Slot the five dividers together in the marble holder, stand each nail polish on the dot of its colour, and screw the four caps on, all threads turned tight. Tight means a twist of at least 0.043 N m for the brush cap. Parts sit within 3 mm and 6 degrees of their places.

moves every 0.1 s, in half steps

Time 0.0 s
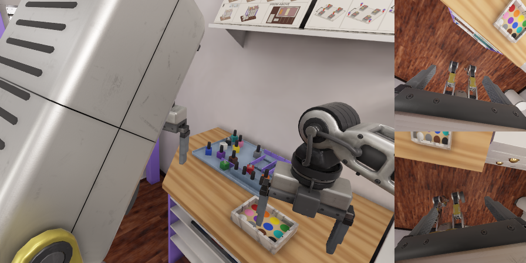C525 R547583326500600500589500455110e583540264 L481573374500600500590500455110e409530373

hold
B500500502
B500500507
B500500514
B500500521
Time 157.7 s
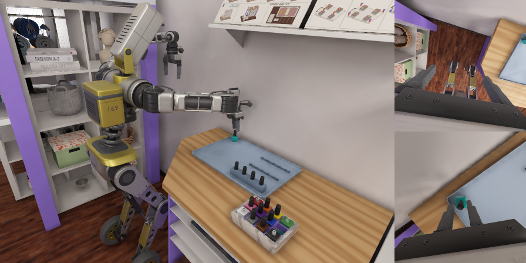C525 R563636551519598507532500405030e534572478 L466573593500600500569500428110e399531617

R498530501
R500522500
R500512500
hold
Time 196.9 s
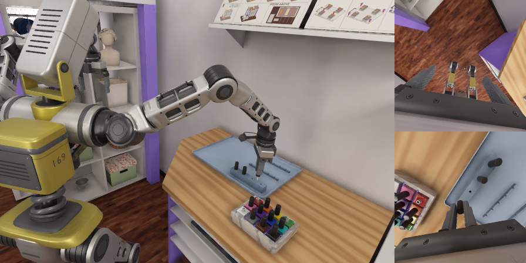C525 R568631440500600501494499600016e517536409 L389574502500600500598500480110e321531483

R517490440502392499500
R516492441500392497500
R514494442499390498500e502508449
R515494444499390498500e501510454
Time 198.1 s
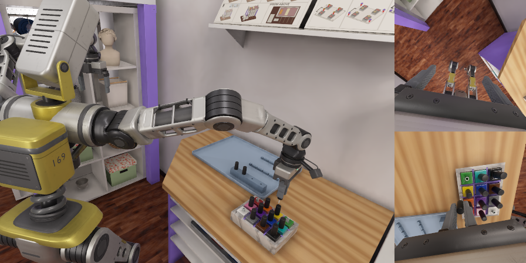C525 R578627403500600501439500421016e517544378 L389574502500600500598500480110e321530483

R518504437500396497500
R517510445499416498500
R510514460498440501500
R505512479498468501500
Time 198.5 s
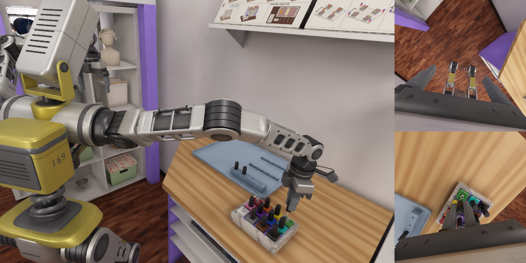C525 R581629391500600501496501400016e516548373 L389573502500600500598500480110e320530483

hold
hold
hold
R501500502
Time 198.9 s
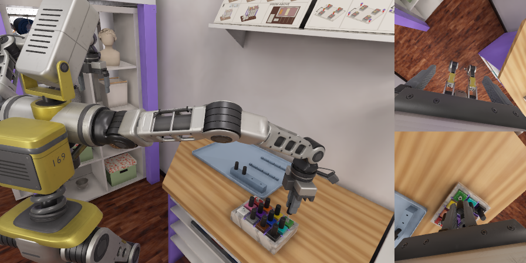C525 R581629390500600500501500400016e516549373 L389573502500600500598500480110e321530483

R503504500499500498500
R503508500
R501510502
R500510500
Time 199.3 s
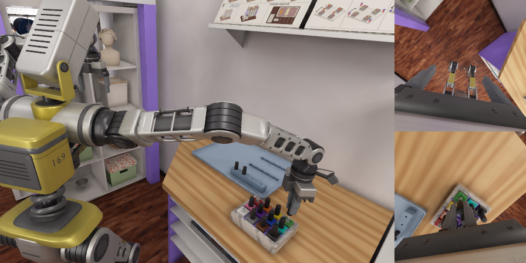C525 R582631391500600500501500400016e517549373 L389573502500600500598500480110e321530483

R500512500
R500512500
R500512500
R500512500
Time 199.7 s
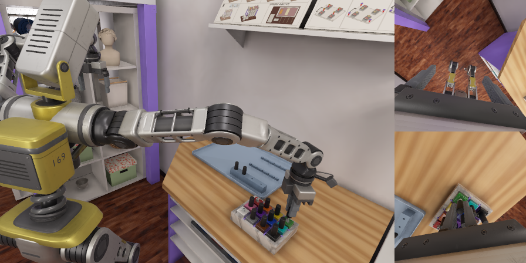C525 R582634391500600500501500400016e517550374 L389573502500600500598500480110e321530483

R500512500
R500510500
R500510500
R500512500
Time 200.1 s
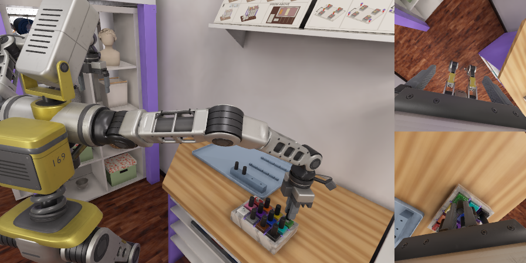C525 R582636391500600500501500400016e518551374 L389573502500600500598500480110e321530483

R500512500
R500512500
hold
R500500500
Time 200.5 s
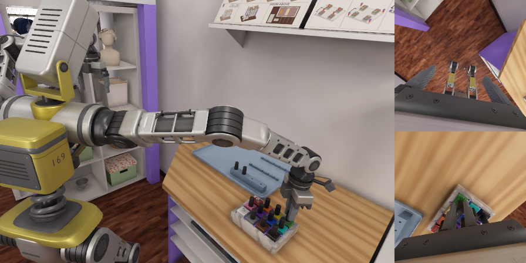C525 R582637391500600500501500400016e518552374 L389574502500600500598500480110e321530483

hold
hold
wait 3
R500500500500514500500
R500500500500550500500
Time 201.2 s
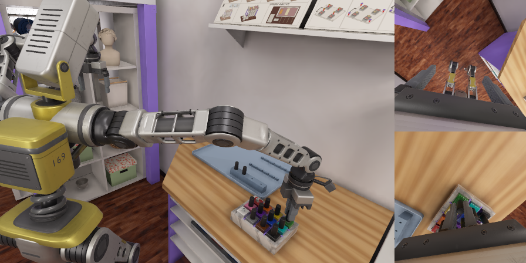C525 R582637391500600500497500400016e518552374 L389573502500600500598500480110e321530483

R500500500500582500500
R500502500500594500500
R501500502502596499500
R501500502502596499500
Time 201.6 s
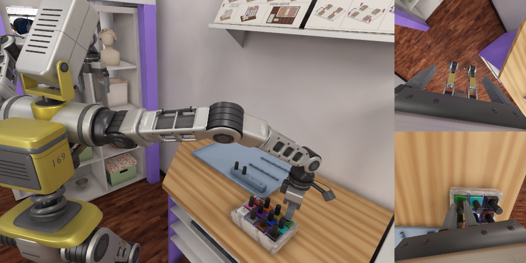C525 R582637390500600500437500422016e518550377 L389573502500600500598500480110e321530483

R501500502500596500500
R500500500500598500500
R500500500502598499500
R500500500502596499500
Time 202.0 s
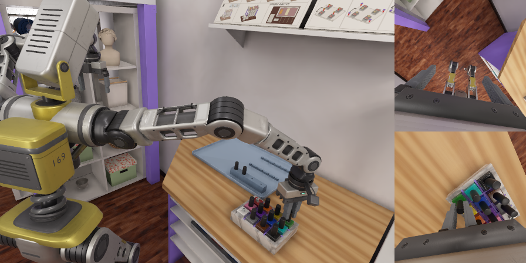C525 R582637391500600500401500483016e519548379 L389573502500600500598500480110e321530483

R501500502500596500500
R503500500500596500500
R503500500500596500500
R503500500502596499500
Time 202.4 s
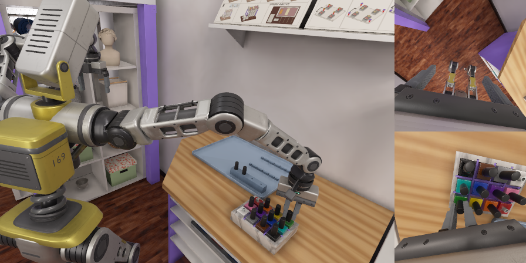C525 R582637391500600500414500552016e519547383 L389573502500600500598500480110e321530483

R502500499502596499500
R500500500500596500500
R500500500500596500500
R500500500500596500500
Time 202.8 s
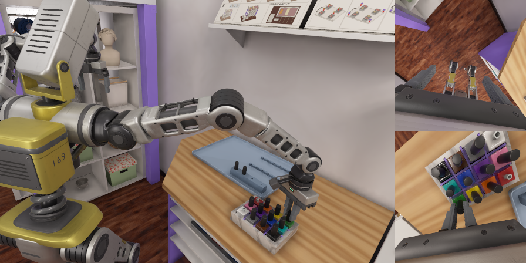C525 R582637391500600500469500595016e520545386 L389573502500600500598500480110e321530483

R500502500500596500500
R500500500500596500500
R500500500500596500500
R500500500501596502500
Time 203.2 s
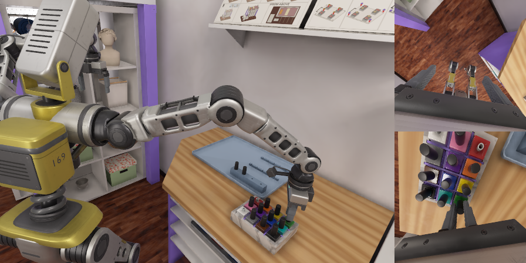C525 R582637391501600500539499592016e520544390 L389573502500600500598500480110e321530483

R500500500501596502500
R500500500500596500500
R500502500500596500500
R500502500500596500500
